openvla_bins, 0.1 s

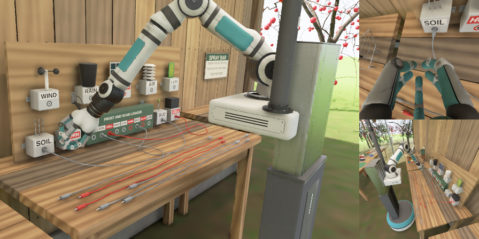R -409 79 1136, -69 69 22, 72 64 26, 28, tips 0 -22 146, 21 -7 146, 13 18 146, -13 18 147, -22 -7 146. Base. Camera 514, 6 -97 -25

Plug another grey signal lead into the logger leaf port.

138 131 120 130 111 113 47 128 128 128 128 128 128 128 129 128 128 128 128 128 128 128 128 128 128
